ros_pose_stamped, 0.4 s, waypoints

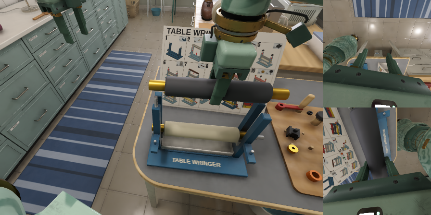R 447 34 263, -1 0 -100, -95 -31 1, 44. L 497 464 286, -1 1 -100, 100 5 0, 54. Base. Head 25 49. Camera 170 34 494, 60 28 -75, 42 -91 0
right_pose: {position: {x: 0.4467, y: 0.0341, z: 0.2630}, orientation: {x: 0.809, y: -0.588, z: -0.002, w: 0.002}}
right_gripper: {position: 0.0437}
left_pose: {position: {x: 0.4968, y: 0.4640, z: 0.2859}, orientation: {x: -0.689, y: -0.725, z: -0.001, w: 0.005}}
left_gripper: {position: 0.0537}
base: {forward: 0.0000, left: 0.0000, turn_left: 0.000}
head: {pan: 0.430, tilt: 0.847}

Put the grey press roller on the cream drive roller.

right_pose: {position: {x: 0.4479, y: 0.0342, z: 0.1938}, orientation: {x: 0.809, y: -0.588, z: -0.002, w: 0.001}}
right_gripper: {position: 0.0337}
left_pose: {position: {x: 0.4963, y: 0.4636, z: 0.2863}, orientation: {x: -0.689, y: -0.725, z: -0.001, w: 0.005}}
base: {forward: 0.0000, left: 0.0001, turn_left: 0.000}
